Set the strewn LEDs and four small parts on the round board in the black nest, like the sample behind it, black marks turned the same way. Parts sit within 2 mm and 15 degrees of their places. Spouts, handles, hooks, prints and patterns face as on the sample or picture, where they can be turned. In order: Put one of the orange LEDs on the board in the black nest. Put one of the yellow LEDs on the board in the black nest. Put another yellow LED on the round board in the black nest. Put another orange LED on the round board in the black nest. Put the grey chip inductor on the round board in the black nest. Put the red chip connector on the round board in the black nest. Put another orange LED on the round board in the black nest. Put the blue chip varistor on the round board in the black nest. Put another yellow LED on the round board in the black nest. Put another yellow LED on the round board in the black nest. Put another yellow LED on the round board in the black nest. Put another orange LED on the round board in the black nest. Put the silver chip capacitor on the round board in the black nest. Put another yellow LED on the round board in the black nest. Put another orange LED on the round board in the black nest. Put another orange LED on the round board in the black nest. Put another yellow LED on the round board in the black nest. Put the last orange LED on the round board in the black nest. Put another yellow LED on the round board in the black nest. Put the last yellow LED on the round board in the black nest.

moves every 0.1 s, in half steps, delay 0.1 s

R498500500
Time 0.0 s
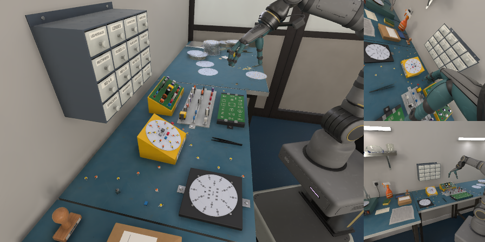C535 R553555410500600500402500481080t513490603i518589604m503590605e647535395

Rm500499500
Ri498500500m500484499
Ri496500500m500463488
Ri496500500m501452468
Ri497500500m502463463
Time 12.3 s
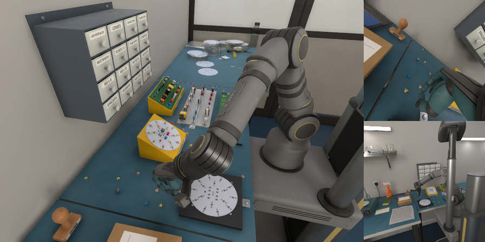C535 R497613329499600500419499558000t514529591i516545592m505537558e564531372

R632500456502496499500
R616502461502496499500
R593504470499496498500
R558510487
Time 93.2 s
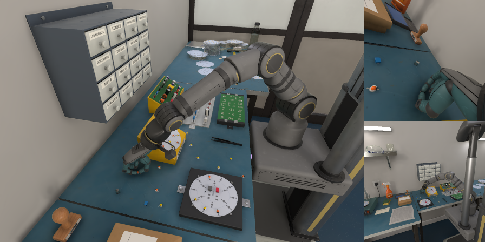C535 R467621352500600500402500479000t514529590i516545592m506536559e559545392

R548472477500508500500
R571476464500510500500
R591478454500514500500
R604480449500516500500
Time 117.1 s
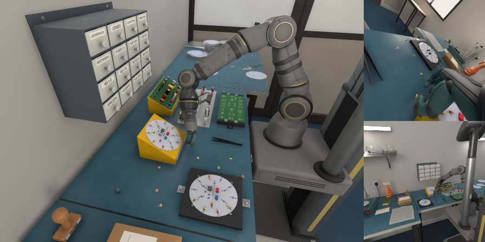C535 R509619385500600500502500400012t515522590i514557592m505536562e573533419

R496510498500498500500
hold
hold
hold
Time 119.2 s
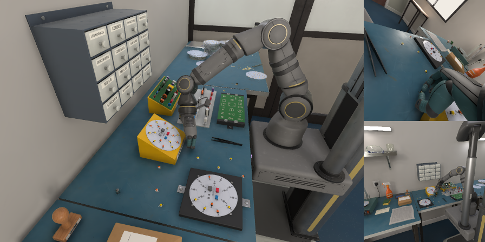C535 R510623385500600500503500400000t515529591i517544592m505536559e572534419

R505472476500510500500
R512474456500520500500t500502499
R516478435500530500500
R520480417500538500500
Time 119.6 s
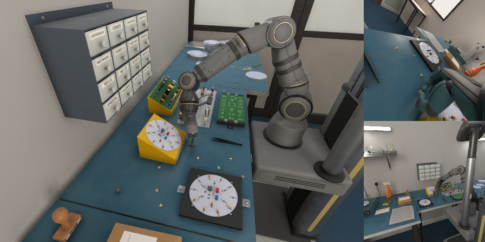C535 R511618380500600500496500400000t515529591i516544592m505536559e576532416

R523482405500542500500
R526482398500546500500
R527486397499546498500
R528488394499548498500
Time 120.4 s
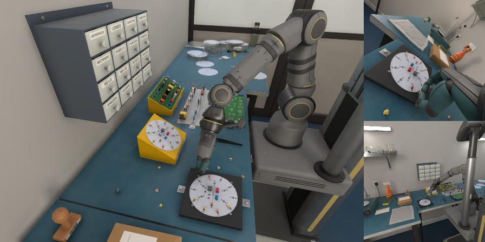C535 R519614346500600501447501415000t515529591i516544592m505536559e588527404

R545500411500544500500
R543500425498540501500
R537502440497534500500
R523506460496524501500
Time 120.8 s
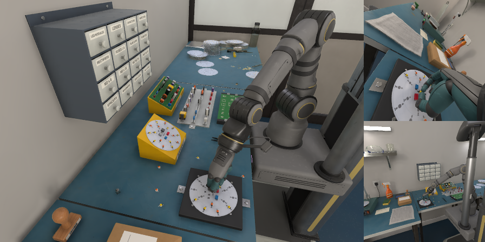C535 R527614332501600501429501430000t515529591i516544592m505536559e591527399

R508512477498514501500
R497512492
R493510498
R496504501500502500500
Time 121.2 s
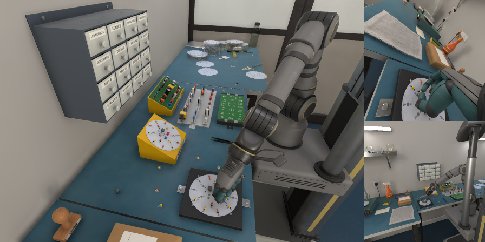C535 R529616327500600500423500436000t515529591i516544592m505536559e590527396

hold
hold
hold
R498504507500508500500
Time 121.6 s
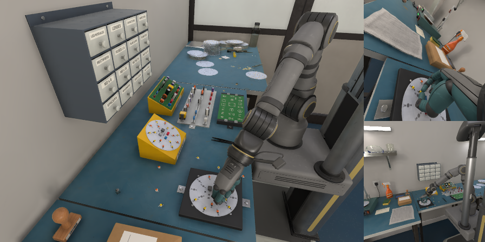C535 R528617327500600500423500437000t515529591i516544592m505536559e590527396

R496510508500516500500
R496514508500516500500
R499512506
R498508504
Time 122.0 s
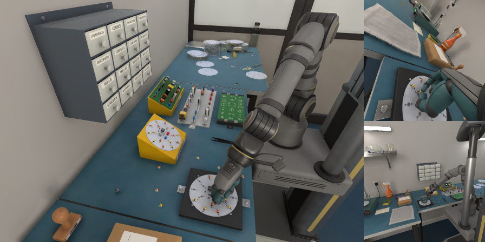C535 R528618328500600500418500442000t515529591i516544592m505536559e590528395

R500504503
hold
hold
Rt500501500
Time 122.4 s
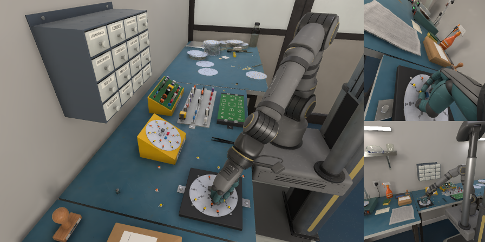C535 R528619328500600500418500443000t515529591i516544592m505536559e590528395

Ri500499500
Rt500499500i500501500
Rt500499500i500502500
Rt500497500i500503500
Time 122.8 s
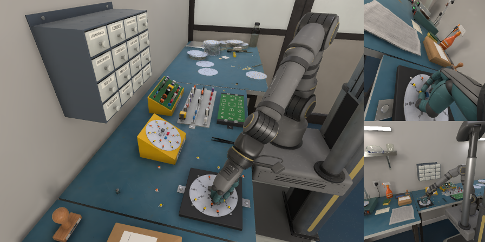C535 R528619328500600500418500443000t515529591i516545592m505536559e590528395

Rt500493500i499509500m500500501
Rt499492500i498511500m500500502
Rt499495500m500500503
hold
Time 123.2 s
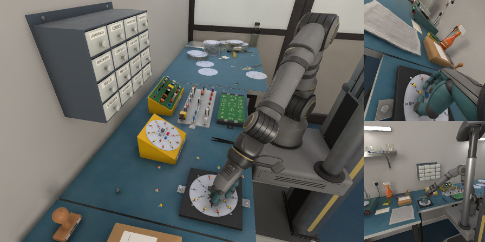C535 R528619328500600500418500443011t514522591i515555592m505536561e590528395

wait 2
R500492503
R500486503
R493478510499496498500
R488476521499490498500
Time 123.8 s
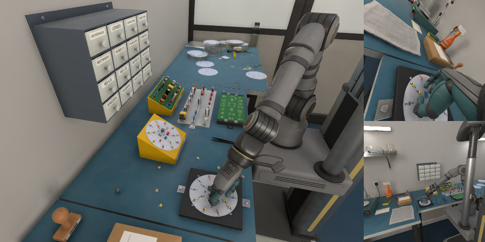C535 R528618328500600500418500443012t514521591i514557592m505536562e590528396

R476480541499482498500
R465486559500474500500
R456492578500468500500
R453494588500464500500
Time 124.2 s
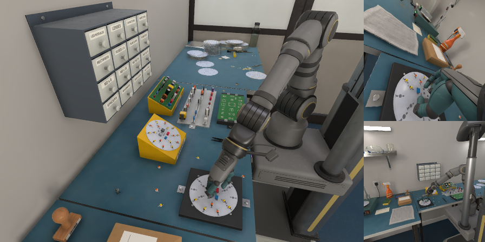C535 R524615335501600500424501435012t514521591i514557592m505536562e590527400

R458498597498462501500
R461502604498460501500
R471508612498458501500
R481512614498458501500
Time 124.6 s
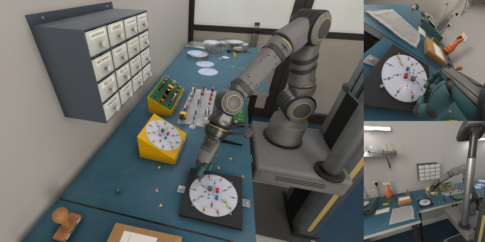C535 R517615351501600500440501420012t514521591i514557592m505536562e588527406

R490514603498464501500
R495516586500470500500
R494518555500480500500e482504509
R493518528502488499500e481506504
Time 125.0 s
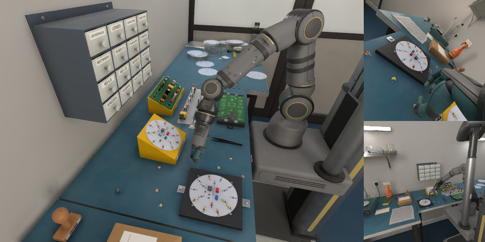C535 R515617367500600499457500410012t514521591i514557592m505536562e586527410

R493514508
R494510502
R496504501
hold
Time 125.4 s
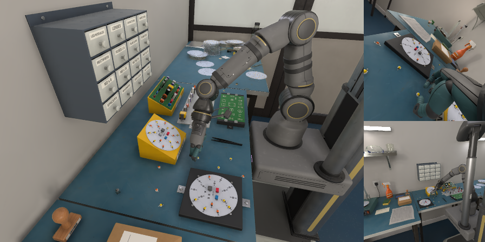C535 R514620369501600500461500408012t514521591i514557592m505536562e583528410

hold
hold
R502508499500498500500t501505500i501495500
R503514498i501494500
R503518498
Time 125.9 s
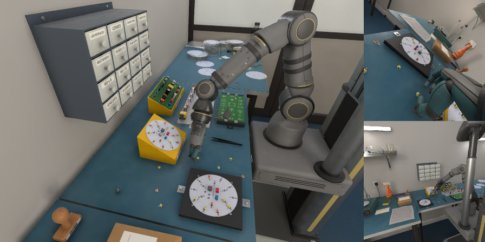C535 R514621369501600500461500408009t514523591i515555592m505536562e583529410

R502516499i500494500
Rt500502500i500494500
Ri501494500
Rt500502500i501494499
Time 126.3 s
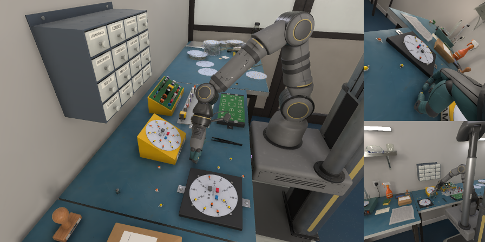C535 R514623369501600500461500408002t515527591i515548592m505536562e582529411

R500500503t500503500i501495499
Rt500504499
Rt500501499i500498499
Rt500502498m500500498
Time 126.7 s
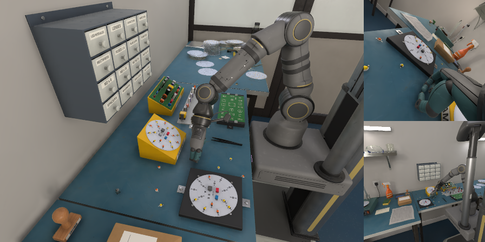C535 R514623369501600500461500408000t515529591i516544592m505536562e582529411

hold
Rm500500498
R498498501t500502499m500500498
R498490501
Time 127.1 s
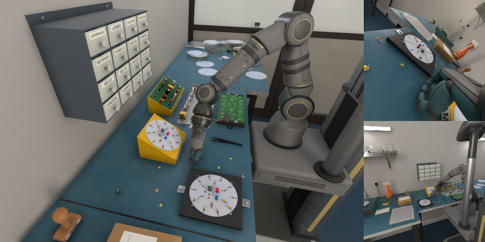C535 R514623369501600500461500408000t514528590i516544592m505536560e582529411

R500480500t500501499
R500472490500504500500
R499470476500508500500
R498472451498518501500
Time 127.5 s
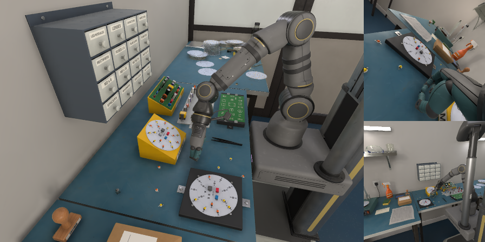C535 R514620368501600500460500408000t514528590i516544592m505536559e584528410

R499472428498526501500
R501476409501534502500
R504480402500538500500
R504488409500536500500
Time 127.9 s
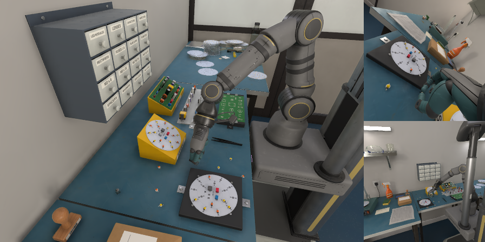C535 R514616356500600501447501415000t514528590i516544592m505536559e586527406

R502494426498530501500
R497504450498520501500
R493508470
R492510489
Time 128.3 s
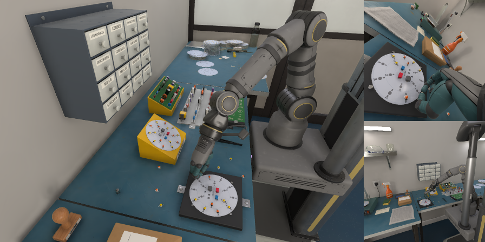C535 R514615344500600500434500425000t514528590i516544592m505536559e585528402

R493506498
hold
hold
Rt500501500
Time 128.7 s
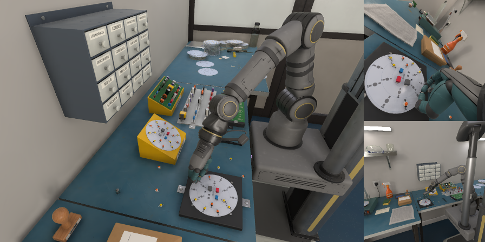C535 R513616343500600500433500425000t514528590i516544592m505536559e584528402

hold
hold
R500506500t501503500i501498499
R502512499
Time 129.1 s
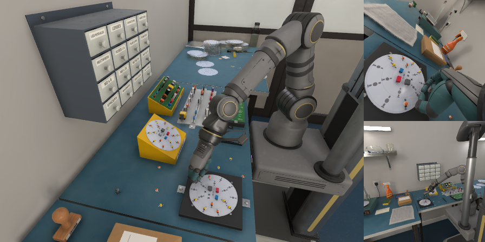C535 R513617343500600500433500425000t514528591i516544592m505536559e584528402

R502516499
R502514499
R500508500
hold
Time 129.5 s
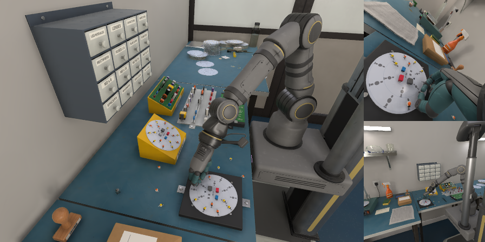C535 R514619343500600500433500425000t515528591i517544592m505536559e582529402

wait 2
Rt500501499i500499499
Rt500500499i500499500
Rt500499500i500501500
Rt500498500i500502500
